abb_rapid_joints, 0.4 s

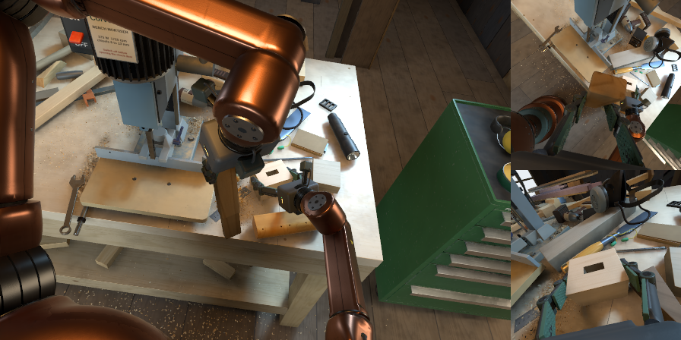R joints 73 -3 -59 31 -71 35 -61, 676 351 3, 21 82 -53, 97 -25 0, 99. L joints 144 74 -112 115 -67 96 -44, 417 253 317, 16 36 -92, 97 -21 9, 41. Torso joints 390. Camera 167 -52 801, 47 43 -77, 77 -63 12
T_ROB_R: MoveAbsJ [73.1,-2.8,-59.5,31.0,-70.8,34.9,-60.6], vmax, fine, tool0;
T_ROB_R: g_MoveTo 99.5;
T_ROB_L: MoveAbsJ [144.3,73.8,-112.1,115.4,-67.1,96.3,-43.8], vmax, fine, tool0;
T_ROB_L: g_MoveTo 41.2;
Set_torso [389.9];

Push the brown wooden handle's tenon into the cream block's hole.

T_ROB_R: MoveAbsJ [73.3,-2.8,-59.5,30.9,-70.8,35.1,-60.3], vmax, fine, tool0;
T_ROB_R: g_MoveTo 88.3;
T_ROB_L: MoveAbsJ [139.5,68.5,-116.0,98.3,-76.4,97.3,-58.8], vmax, fine, tool0;
T_ROB_L: g_MoveTo 29.8;
